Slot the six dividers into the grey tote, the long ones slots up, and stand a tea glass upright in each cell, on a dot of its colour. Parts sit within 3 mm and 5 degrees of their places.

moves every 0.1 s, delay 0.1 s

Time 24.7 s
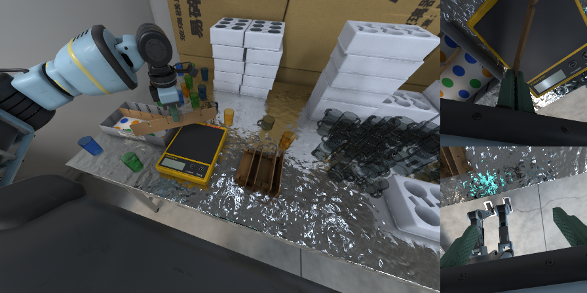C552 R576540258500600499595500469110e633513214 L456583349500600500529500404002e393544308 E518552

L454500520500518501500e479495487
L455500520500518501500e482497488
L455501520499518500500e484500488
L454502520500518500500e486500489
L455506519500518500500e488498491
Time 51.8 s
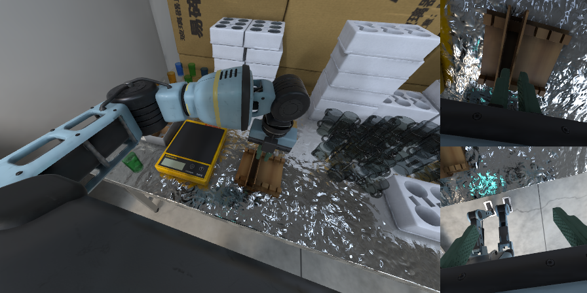C552 R576540258500600499595500469110e632513214 L532599318500600500594500467014e456550316 E518552

L499518500
L500517500e499506499
L500514500e499504499
L500511500
L500506500
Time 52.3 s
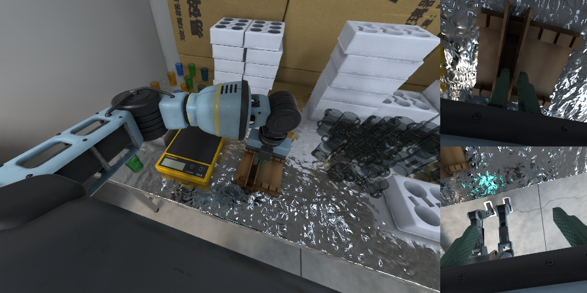C552 R576540258500600499595500469110e633513214 L532607318500600500594500466014e456554316 E518552

L500502500
hold
L500500500500500500486
hold
hold
hold
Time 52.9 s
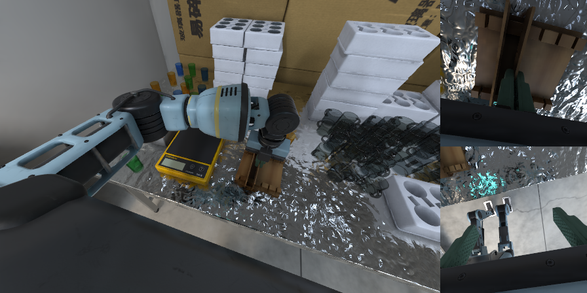C552 R576540258500600499595500469110e633513214 L532608318500600500594500466002e456555316 E518552

L500493500
L500482500
L499470501
L496460502
L486458507500499500500
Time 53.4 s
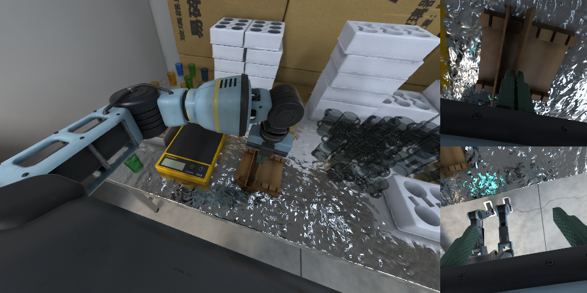C552 R576540258500600499595500469110e633513214 L532600318500600500594500466002e456551316 E518552

L471467514e473482507
L459479519499498500500e462488507
L454487522e457494505
L452494523500499501500e455497503
L452498523500499501500
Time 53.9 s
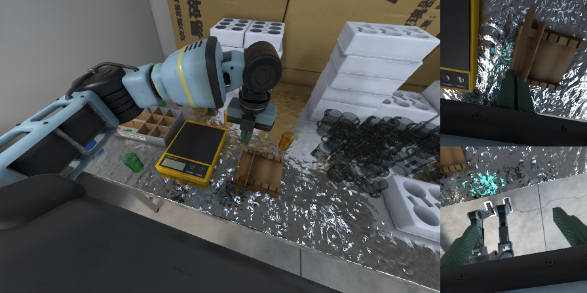C552 R576541258500600499595500469110e633514214 L512585327501600500595499468002e435544320 E518552

L451499523
L452499523500499500500
L452500523500498501500
L452501523499498501500e462498491
L452501523e462496489
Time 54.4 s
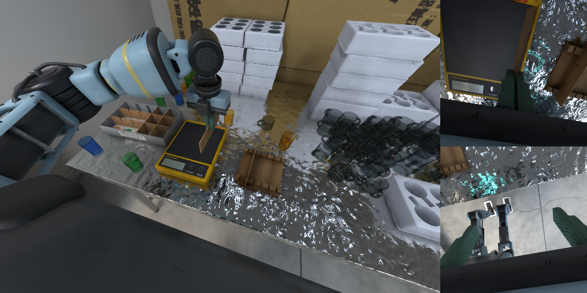C552 R576540258500600499595500469110e633513214 L485584339500600500596500471002e412543316 E518552

L452500523500499500500
L452500523500498500500
L452500523
L452500523500499501500
L452500523
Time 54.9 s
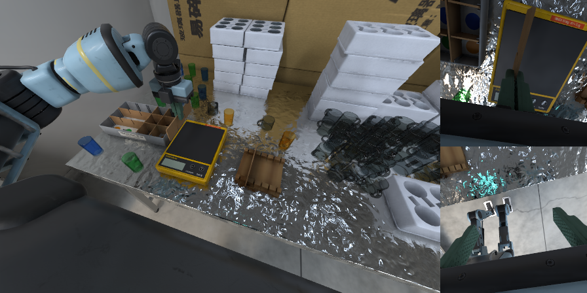C552 R576540258500600499595500469110e633513214 L461584350501600500596499473002e397543311 E518552

L452500523500498500500
L452500523e482496489
L452501523e485495490
L452501523501499500500e489496493
L452504523500498501500
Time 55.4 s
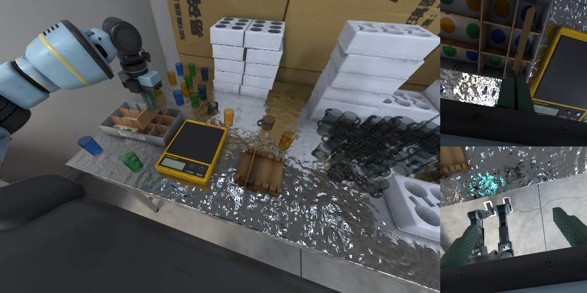C552 R576540258500600499595500469110e633513214 L431584364501600500597499475002e386542304 E518552

L453507522500498501500
L458511520
L466515516
L478516511
L489514506
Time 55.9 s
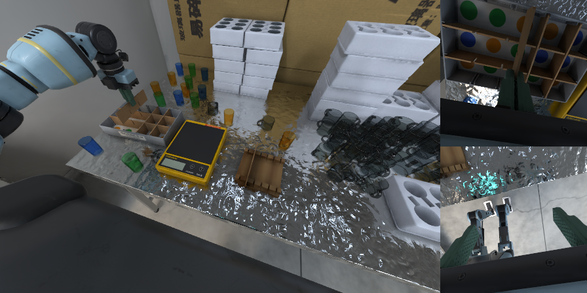C552 R576540258500600499595500469110e633513214 L410589374500600500597500477002e385543303 E518552

L497509502
L500504500500500500500
hold
hold
L500504500500500499500
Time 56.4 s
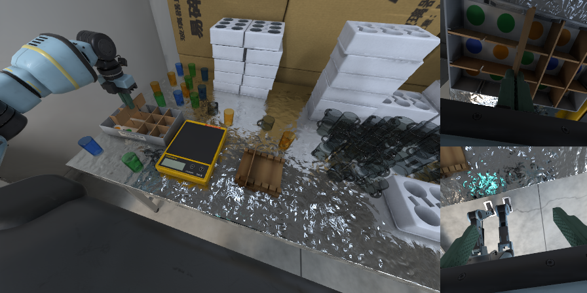C552 R576540258500600499595500469110e633513214 L406593376500600500597500477002e385545303 E518552

L500508500501500498500
L499509500
L500507500
L500509500
L500512500
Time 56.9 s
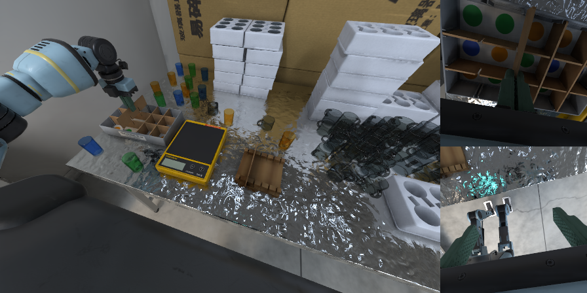C552 R576540258500600499595500469110e633513214 L406597376502600501597499477002e384547302 E518552

L500509500
hold
hold
hold
L500506499
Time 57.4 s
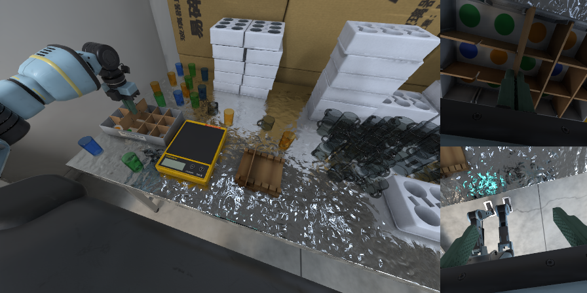C552 R576540258500600499595500469110e633513214 L406600376501600501597499477002e384547302 E518552

L500513499
L500516500
L500515500
L500513500e501502501
L500509500e501498502
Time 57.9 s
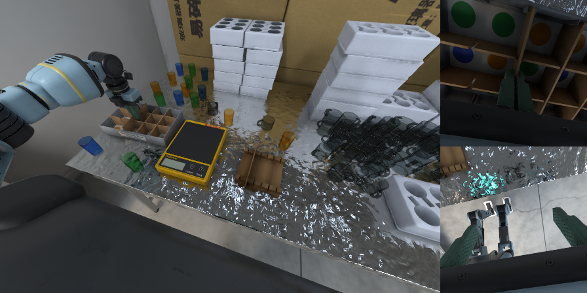C552 R576540258500600499595500469110e633513214 L406608375501600501597499477002e384550302 E518552

L500505500
L500504499500500500512
hold
hold
hold
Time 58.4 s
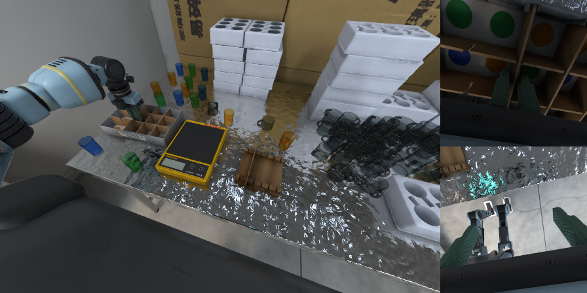C552 R576540258500600499595500469110e633513214 L406609375501600501597499477014e384550302 E518552

L500498500
L500488500
L502477500
L510468495
L521464490
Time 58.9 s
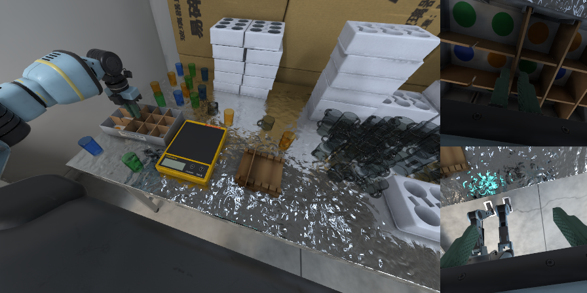C552 R576540258500600499595500469110e633513214 L408600374502600501597499477014e383547302 E518552

L533471484500501501500
L542482480
L547490478500502500500
L548495478e508499506
L548498477499501500500e511499508
